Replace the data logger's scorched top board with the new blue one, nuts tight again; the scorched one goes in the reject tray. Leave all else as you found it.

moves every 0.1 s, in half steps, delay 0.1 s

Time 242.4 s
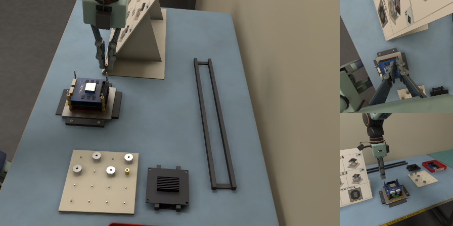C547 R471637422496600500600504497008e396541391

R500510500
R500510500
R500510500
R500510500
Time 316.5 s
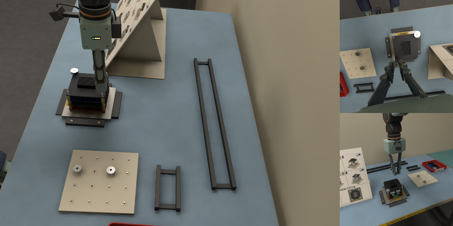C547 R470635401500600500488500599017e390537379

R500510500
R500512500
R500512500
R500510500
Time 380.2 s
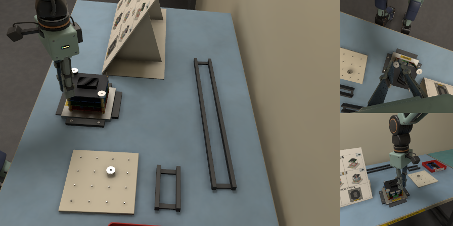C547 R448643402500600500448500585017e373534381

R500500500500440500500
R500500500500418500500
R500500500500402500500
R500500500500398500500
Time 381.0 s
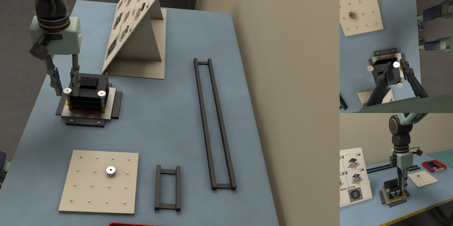C547 R448643402500600500401500483027e373534381

R500500500500394500500
R500500500500394500500
R500500500500394500500
R500500500500394500500
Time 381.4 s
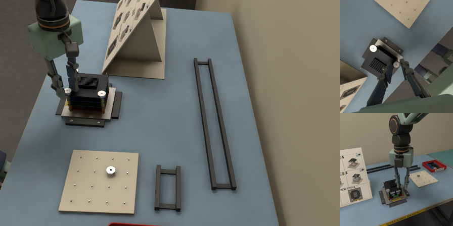C547 R448643402500600500444500417027e372534381

R500500500499394502500
R500500500499396502500
R500500500500394500500
R500500500500394500500
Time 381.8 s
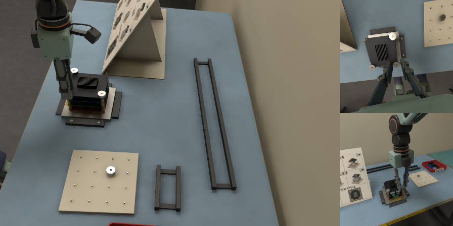C547 R448643402500600500520500402027e373534381

R500500500500396500500
R500500500500396500500
R500500500500396500500
R500500500500394500500
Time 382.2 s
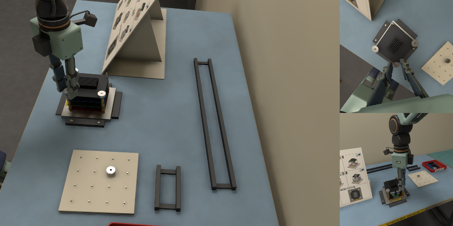C547 R448643402500600500584500446027e373534381

R500500500500396500500
R500500500500396500500
R500500500500396500500
R500500500500396500500
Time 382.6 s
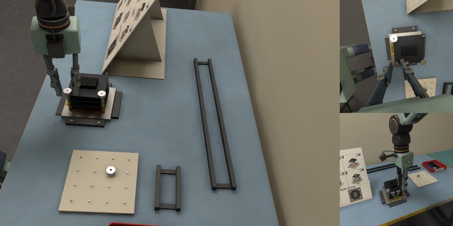C547 R448643402500600500597500524027e373534381

R500500500500394500500
R500500500500396500500
R500500500500398500500
R500500500500410500500
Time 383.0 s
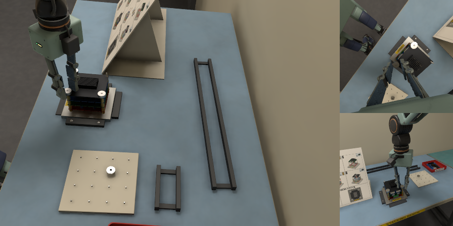C547 R448643402500600500551500586027e373534380

R500500500500434500482
R500500500500490500500
R500500500500544500500
R500500500500580500500
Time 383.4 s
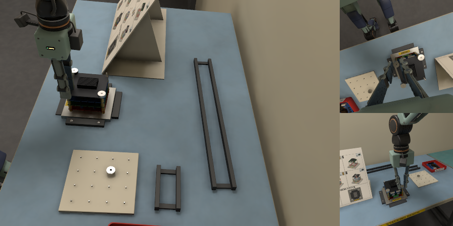C547 R448643402500600500511500599018e373534380

R500500500498598499500
R500500500498606499500
R500500500500608500500
R500500500501606498500
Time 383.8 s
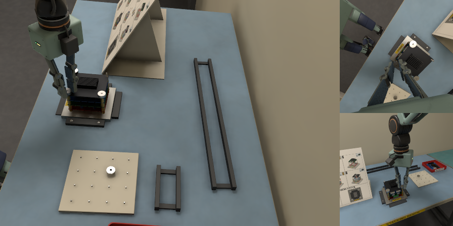C547 R448643402500600500572500569017e373534381

R500500500501606498500
R500500500500608500500
R500500500500608500500
R500500500500606500500
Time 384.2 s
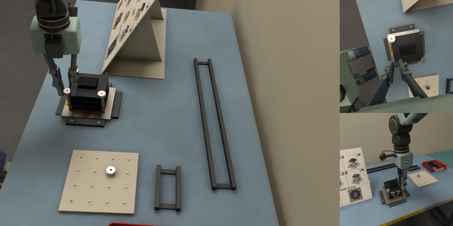C547 R448643402500600500600500495017e373534381

R500500500500606500500
R500500500501606498500
R500500500501606498500
R500500500500604500500
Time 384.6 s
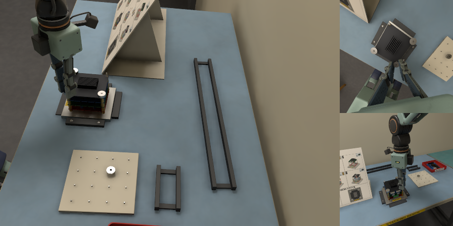C547 R448644402500600500565500424017e373534381

R500500500500606500500
R500500500500608500500
R500500500500604500500
R500500500500590500500
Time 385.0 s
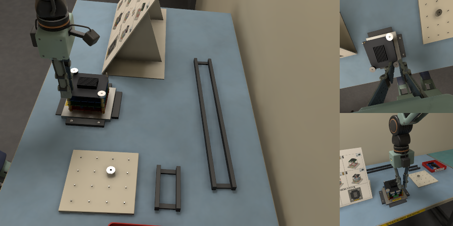C547 R448644402500600500490500400017e373534381

R500500500500576500500
R500500500500568500500
R500500500500562500500
R500500500500546500500
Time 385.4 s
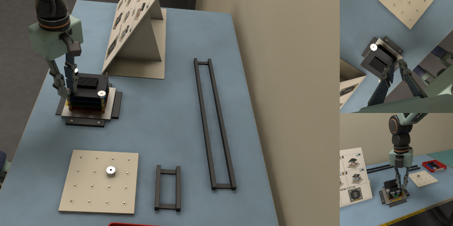C547 R448644402500600500435500424017e373534381

R500500500500530500500
R500500500500524500500
R500500500500522500500
R500500500500520500500
